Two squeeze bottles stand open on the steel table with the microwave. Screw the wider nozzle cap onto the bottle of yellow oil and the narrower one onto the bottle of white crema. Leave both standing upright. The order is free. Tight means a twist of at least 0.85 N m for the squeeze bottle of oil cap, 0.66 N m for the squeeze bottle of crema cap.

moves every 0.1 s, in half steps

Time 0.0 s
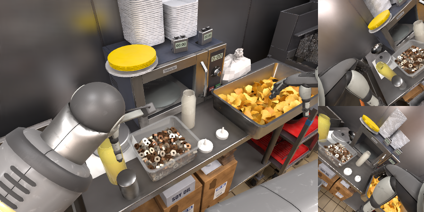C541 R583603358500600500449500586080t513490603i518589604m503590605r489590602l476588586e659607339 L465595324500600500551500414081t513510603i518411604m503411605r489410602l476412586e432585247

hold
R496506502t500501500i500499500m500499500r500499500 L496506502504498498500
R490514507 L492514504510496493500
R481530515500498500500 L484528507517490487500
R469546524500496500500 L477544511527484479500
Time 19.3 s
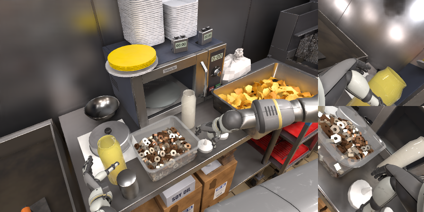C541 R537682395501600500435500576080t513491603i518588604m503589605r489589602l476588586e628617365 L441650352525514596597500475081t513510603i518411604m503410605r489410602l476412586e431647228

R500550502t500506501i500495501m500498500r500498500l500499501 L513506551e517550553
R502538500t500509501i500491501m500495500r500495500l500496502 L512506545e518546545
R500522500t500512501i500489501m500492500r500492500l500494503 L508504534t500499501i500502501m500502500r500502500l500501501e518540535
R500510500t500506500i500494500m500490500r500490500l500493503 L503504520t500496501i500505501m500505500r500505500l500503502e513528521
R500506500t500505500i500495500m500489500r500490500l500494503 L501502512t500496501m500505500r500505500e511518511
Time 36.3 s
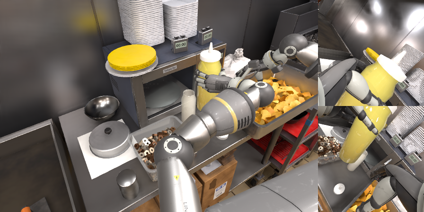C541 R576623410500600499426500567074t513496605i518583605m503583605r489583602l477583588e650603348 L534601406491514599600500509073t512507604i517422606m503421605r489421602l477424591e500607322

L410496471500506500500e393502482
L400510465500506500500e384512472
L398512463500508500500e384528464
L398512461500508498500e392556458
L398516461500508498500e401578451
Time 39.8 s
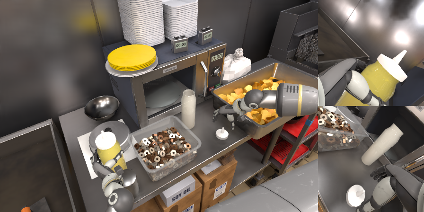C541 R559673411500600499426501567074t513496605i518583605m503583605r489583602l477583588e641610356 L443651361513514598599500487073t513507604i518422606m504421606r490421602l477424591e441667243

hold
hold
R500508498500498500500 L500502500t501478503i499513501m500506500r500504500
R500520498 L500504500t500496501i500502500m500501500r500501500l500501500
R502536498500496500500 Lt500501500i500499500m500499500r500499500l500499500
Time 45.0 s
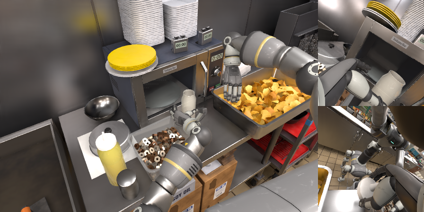C541 R563632409500600500491500400049t513509605i519570605m504570605r489564602l476565592e601589367 L516650414532529590594500467081t513508604i518413605m504413606r490413602l477415587e480660306

R500500502
hold
hold
L502502506
L505504514e503486510
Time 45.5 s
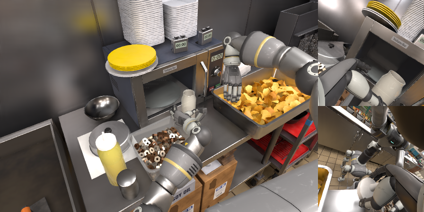C541 R563632410500600500491500400049t513509605i519570605m504570605r489564602l476565592e600589367 L516650414532529590594500467081t513508604i518413605m504413606r490413602l477415587e480660306

L509506526e505474518
L512510537t500499500l500501501e513466525
Ri498478496r501496500 L514514545t500496500i500503500m500503499r500504500l500504502e522462529
L516514547t500493500i500504500m500504499r500505500e530458531
L514514543t500494500i500503500m500504500r499505500e529460527
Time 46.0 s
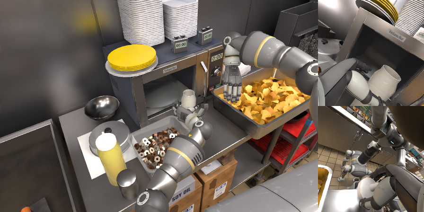C541 R563632410500600500491500400049t513509605i518570605m504570605r490564602l476565592e600589367 L520653424532529590594500467074t513504604i517418606m504416605r490416602l477418589e485650313

L510510534t499494500i500499499m500506500r499505500l500503501e525464521
L505506522t499493500i500497498m500506500r500505500e515474515
L503504512t500493500i500495498m500505500r500505500l500502501e509482510
L500502506t500499500i500492498m500505500r500505500l500503502e502486506
L498500504m500505500r500505500l500507502e498486504
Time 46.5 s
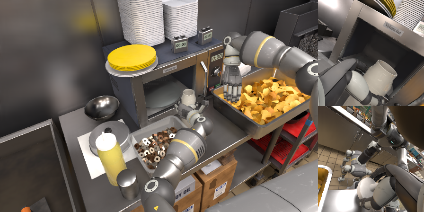C541 R563632410500600500491500400049t513509605i518570605m504570605r490564603l476565592e600589367 L521655430532529590594500467065t513497604i517418606m504422605r489424602l477421590e488644316

L498502502t500488500i501500500m500503500r500499500l500501500
Lt501472497i500511502m500504500l500497499
Lt502460492i500518503m500508499l500496499
Li499515502m500514499r500507500
Li499518501m500518498r501509500l500502501
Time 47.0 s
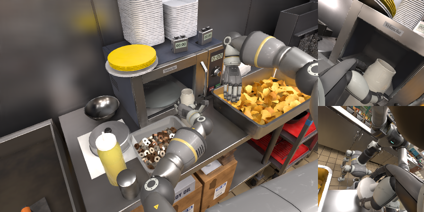C541 R563632410500600500491500400049t513509605i518570605m504570605r490564603l476565592e600589367 L521655430532529590594500467059t514491604i518418607m503420605r489422602l477421590e488643316

hold
L498500500t500465491i500517501r501508500
L500498500i500515501m500516498
L504496496500502500500
L509492487500506500500
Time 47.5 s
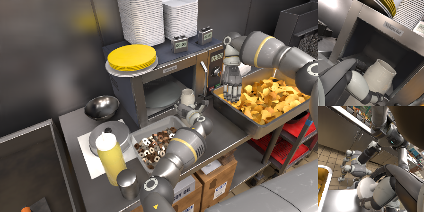C541 R563632410500600500491500400049t513509605i518570605m504570605r490564603l476565592e600589367 L521654430532529590594500466059t513493605i517421607m503422605r490424602l477423591e487643316

R496500496502496500500e496490498 L515490471500512500500
R488500495502490500500t501536490r501496499e486488497 L524488457500518500500
R475502489500480500500e470486498 L529492442500522500500
R463504486498470500500e456484494 L535496434500526500500
R451506485500462500500e442480493 L539500432500528500500
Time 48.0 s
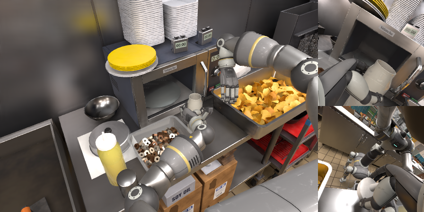C541 R558633408500600500505500400049t513509605i518570605m504570605r490563602l476565592e594586366 L528653417547530583587500451059t513493605i517421607m503422605r489424602l477423591e476646311

R443504481500454500500e433480487 L539496432502528498500
R441506477500450500500e429482488 L533500440500526500500
R441506479500452500500e435486483 L528504453500520500500
R449506483500458500500e447492487 L520506467500514500500e487522483
R459504486500466500500e459496490 L511506479500510500500e497528484
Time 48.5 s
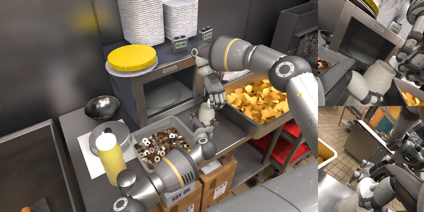C541 R543634403500600500546500411049t513509605i518570605m504570605r490563602l476565592e577582363 L537654402563529572575500434059t513493605i517421607m503422605r489424602l477423591e468649305

R474504491500476500500 L504504492e501522490
R484502495502486500500 L502502498e504516494
R494502496
hold
hold
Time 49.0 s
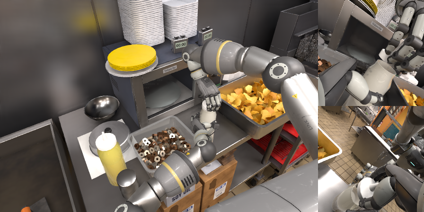C541 R539635401500600501557501418049t513509605i518570605m504570605r490563602l476565592e574581362 L538654401564529571574500433059t513493605i517421607m503422605r489424602l477423591e468653304

R500504506
R501510510
R501512510
R500510508 Lt500463491i500514501m502516499r500508500
R502508506
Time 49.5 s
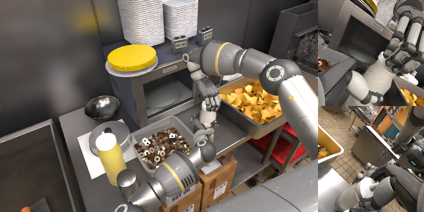C541 R539637403500600501557501418049t513509605i518570605m504570605r490563602l476565592e573584363 L538654401564529571574500433059t513493605i517421607m503422605r489424602l477423591e468653304

R502508502500502500500
R500504500500514500500 L500500500500498500500
R500500500500528500500 L500500498500494500500
R500500500500546500500e525518513 L502500498500492498500
R502500500500564500500e545524520 L502500498500488498500
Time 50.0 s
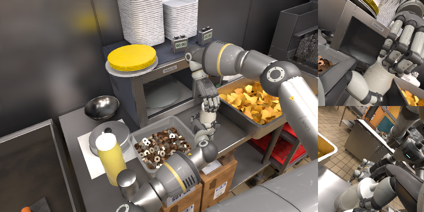C541 R539638403500600501539500408049t512508605i518569605m504570605r490564602l476565592e575587365 L538655401562529573576500435059t512493605i518421607m504422605r489424602l477423591e469653304

R502502500500582500500e567528523 L504500498500486500500
R502502500500596500500e589530521 L504500498500482500500t502464490m500516498r500507500
R500502500500602500500e607534515 L504500498500482500500
R502502500502602500500e613534508 L504500498500482500500
R500502500502602500500e614532498 L504500498500482500500
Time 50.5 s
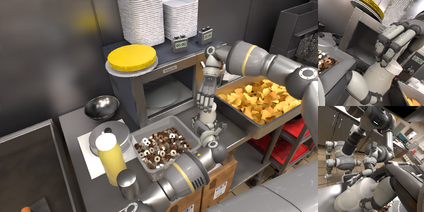C541 R539638403501600500456501410049t512509605i518570605m504570605r490564602l476565592e599595369 L538655401551529581585500447059t512493604i518421607m504421605r489424602l477423591e475656306

R500502500502604502500 L502500498500480500500
R500500500502604502500 L502500498500480500500e527500513
R500500500502602500500 L502500496500482500500t503464491e523490513
R498502500502600500500 L502500496500482500500e521488515
R500502500502598502500 L502500498500482500500e523488515
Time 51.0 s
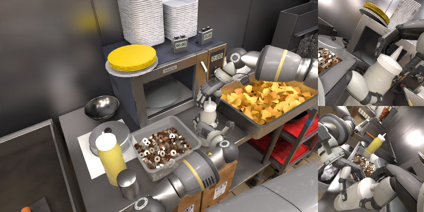C541 R539638403501600500401501484049t512509605i518570605m504570605r490564602l476565592e623594363 L539655401537529589592500462059t513493604i518421607m504422605r489424602l477423591e481655309

R500502500502592502500 L502500498500482500500
R500502500500586500500t504537490r501496499 L500500498500484500500
R498502500500582500500 L500500498500484500500
R498502502500578500500e500472492 L498500500500484500500
R500502502500576500500e494498502 L500500500498486500500e512502503
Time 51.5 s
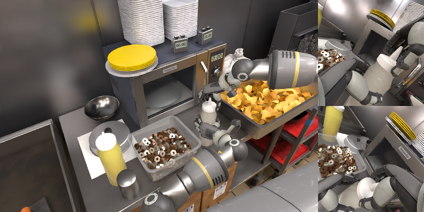C541 R539638403500600500419501559049t513508605i518570605m504570605r490564602l476565592e628585357 L539655401523529593597500476059t512493604i518421607m504422605r489424602l477423591e488655312

R500502502500582500500e487516513 L500500500498484500500
R498500502500592500500e471512520 L500498500500482500500
R498500502500600500500 L502498500500482500500
R498500502500602500500 L502500500500482500500
R500500500502602500500 L502500500500482498500
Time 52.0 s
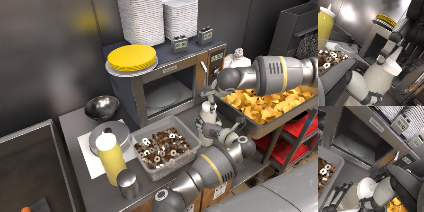C541 R538638403500600499491501600049t514508605i518570605m504570605r490563602l476565592e618585361 L539655401509529595600500490059t512493604i518421607m504422605r489424602l477423591e496654314

R500500502502602500500e412468509 L502500500500482498500
R500500502500602500500 L502500500500482500500
R500500500500602500500e408486507 L504500498500480500500
R500502500500594500500 L504500500500482500500
R500500502500582500500e434496501 L502500500500486500500e524490507
